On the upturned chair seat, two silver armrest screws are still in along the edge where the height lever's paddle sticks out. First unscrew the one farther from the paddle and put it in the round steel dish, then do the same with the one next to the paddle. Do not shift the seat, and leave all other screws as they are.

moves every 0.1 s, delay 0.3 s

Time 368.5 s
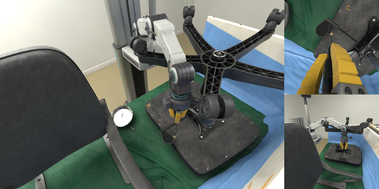C548 R528643335502600493526506596016e511567402

R500501500500500500500
R499502500
R499504500
R500505500500496500500
R500504500500477502500
R500502500499457503500
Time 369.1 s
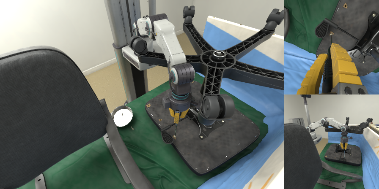C548 R528643335502600493530506595016e511567402

R500502500499447503500
R500502500499444504500
R499502500499443504500
R499503500499443504500
R499503500499444504500
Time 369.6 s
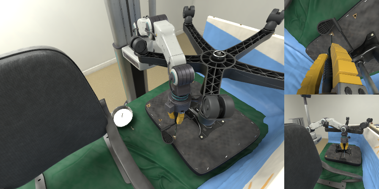C548 R528644335502600493477507597016e511568402

R499503500499444504500
R499503500499444504500
R499503500499444504500
R499503500499443504500
R499503500499443504500
